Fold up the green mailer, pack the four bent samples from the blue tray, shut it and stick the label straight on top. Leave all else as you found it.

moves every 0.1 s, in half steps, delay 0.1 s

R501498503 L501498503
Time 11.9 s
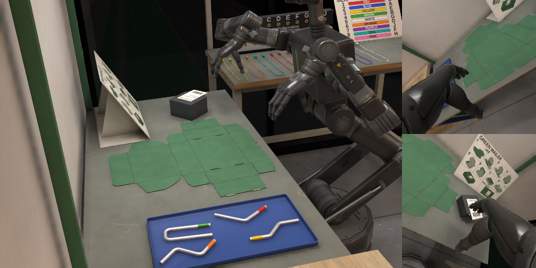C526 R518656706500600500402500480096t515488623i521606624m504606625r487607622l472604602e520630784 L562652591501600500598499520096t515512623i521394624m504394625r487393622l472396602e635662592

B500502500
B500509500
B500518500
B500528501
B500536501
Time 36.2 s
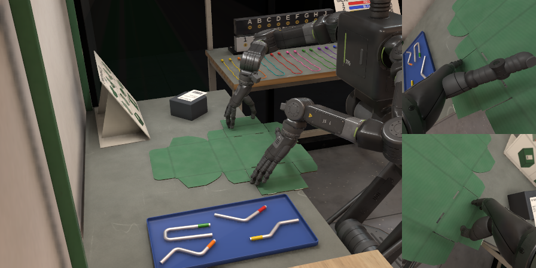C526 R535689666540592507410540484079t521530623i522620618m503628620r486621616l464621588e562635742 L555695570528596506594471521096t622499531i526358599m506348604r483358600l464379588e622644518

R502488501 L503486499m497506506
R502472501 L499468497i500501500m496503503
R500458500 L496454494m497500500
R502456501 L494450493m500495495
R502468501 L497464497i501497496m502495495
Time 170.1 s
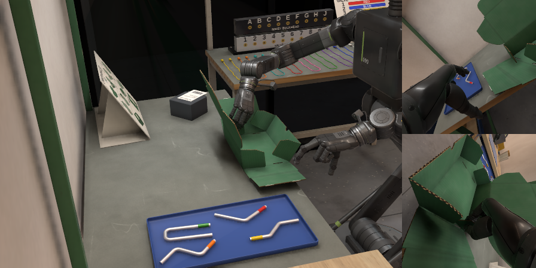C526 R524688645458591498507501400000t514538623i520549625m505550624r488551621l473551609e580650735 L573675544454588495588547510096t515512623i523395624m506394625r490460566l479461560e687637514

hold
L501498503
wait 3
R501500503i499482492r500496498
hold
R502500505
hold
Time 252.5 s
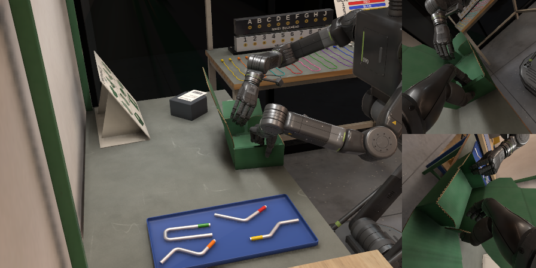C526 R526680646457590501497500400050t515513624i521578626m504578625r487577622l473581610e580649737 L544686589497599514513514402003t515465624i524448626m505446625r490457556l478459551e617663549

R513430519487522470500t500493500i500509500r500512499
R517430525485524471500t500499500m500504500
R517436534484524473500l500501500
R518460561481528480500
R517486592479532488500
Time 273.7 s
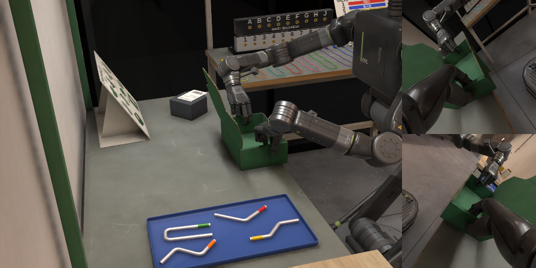C526 R530686650505599484525484405004t514543623i524562624m506562624r490543556l478542551e576647730 L547686590496599513524513404004t515466624i524448626m505447625r490457556l478459551e623666547

B515500500
B528500500
B535500500
B532500499
B521500499
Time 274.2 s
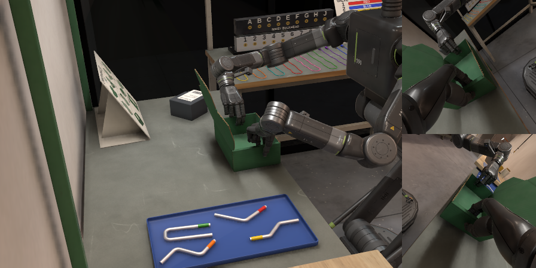C526 R521685648505599484525484405004t514543623i524562624m506562624r490543556l478542551e566647728 L539685588496599513524514404004t515466624i524448626m505447625r490457556l478459551e613666545

hold
hold
hold
hold
hold
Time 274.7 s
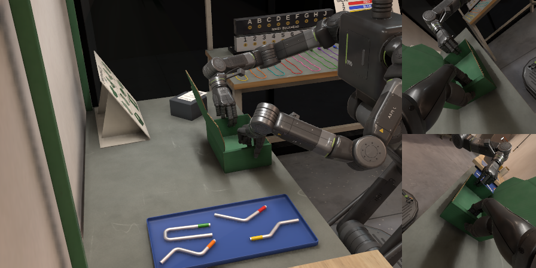C526 R517685647504599484525484405004t514543623i524562624m506562624r490543556l478542551e562646728 L534685587496599513524513404004t515466624i524448626m505447625r490457556l478459551e609666543

hold
hold
hold
hold
hold
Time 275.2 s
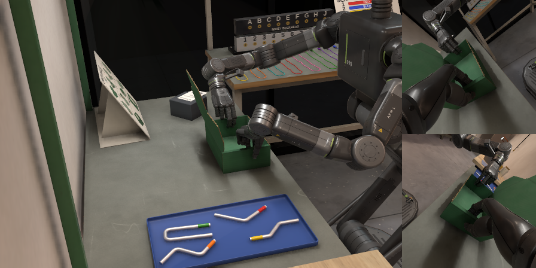C526 R515686647505599484525484405004t514543623i524562624m506562624r490543556l478542551e561647727 L533686586496599513524514404004t515466624i524448626m505447625r490457556l478459551e608666543

hold
R501502498 L501502503
R503506499 L501504503
R503508499 L504508502
R503508499 L504510502
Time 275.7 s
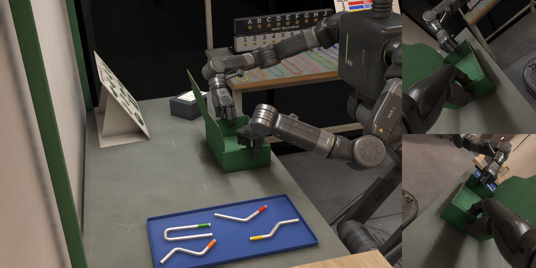C526 R516686647505599484525484405004t514543623i524562624m506562624r490543556l478542551e561647727 L533686587496599513524514404004t515466624i524448626m505447625r490457556l478459551e608666544

R503506499
L502510501501500498500
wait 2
Rt502515494i499493498m500493497 Lt502479492i497511495m500509495
Rt501505498i500497499m500498499 Lt500493498i499504499m500503499
Rt500499500i500501500m500501500 Lt500501500i500499500m500499500
Rt500499500i500501500m500501500 Lt500501500i500499500
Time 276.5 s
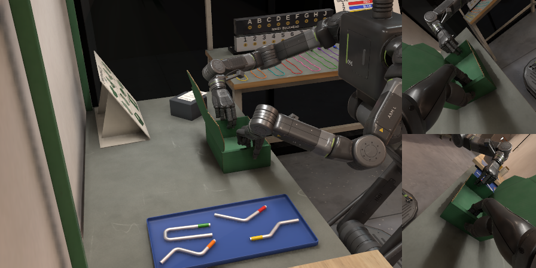C526 R516687647505599484525483405005t514542623i524562624m506562624r490543556l478542551e562647727 L533686587496599513524514404004t515466624i524447626m506446625r490457556l478459551e608666544

Rt500499500i500502500m500502500 Lt500501500i500498500m500498500
Rt500498500i500503500m500502500 Lt500501500i500497500m500497500
Rt500493500i500506500m500506500r500499502l500499501 Lt500504500i500493500m500493500r500501501l500501501
R504502502t500480500i500512501m500512501r500500504l500500503 Lt501511500i499488499m500488500r500501502l500501504
Rt500475500i500517501m500516501r500498507l500499503 Lt501515500i499486500m500484501r500502506l500501503
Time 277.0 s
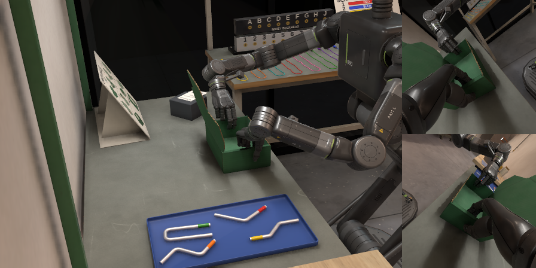C526 R516687647505599484525483405014t514537624i524567624m506566624r490543557l478542551e562647727 L533688587496599513524514404013t514470624i524443626m505442625r490457556l478459551e608667544

Rt500479501i500516501m500516501l501498506 Lt500516500i500483500m501482500r500501504l501501506
Rt500489500i500509500m500509500r500497508 Lt500512500i501484500m501485500r500501507
Ri500502500m500502500r499498507l500500503 Lt500506500r500501505l501501504
Ri500498500m500498500r499500507l500500502 Lt500501500r500501503
Ri500497500r499501505 Lr500500502
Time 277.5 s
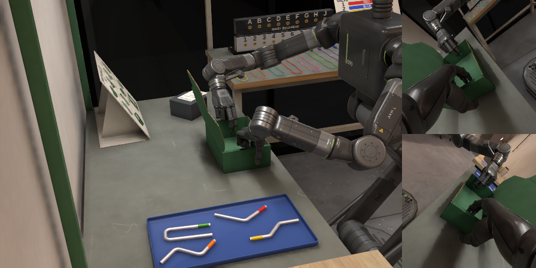C526 R516687647504599484525483405058t514512624i524585625m506584625r490539566l479539558e562647727 L533687587496599513524514404055t515489624i524420626m506419625r490460564l479461559e608667544

Rr500501504
Lr500500502
hold
Rr500502502
Rr500502501
R503504499 Lr499499502
Rr500501501
Rr500501501 L503498499
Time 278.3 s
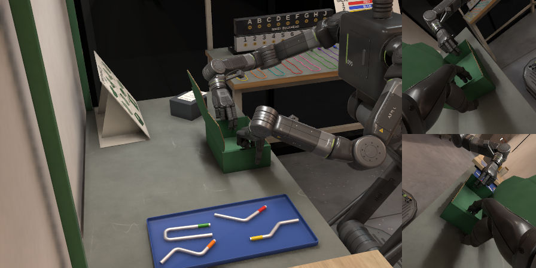C526 R516687647504599483525483405056t514511624i524583625m506582625r490540568l478539559e562647727 L533687587496599513524514404056t515489624i524418625m506418625r490460566l479461559e608667544

R503502499r500501500
R503496499 L502492501r500500501
R504488500 L502484501
R505474498502500501500 L500470500r500500499
R507456499504502502500r500500499 L497456497500502500500
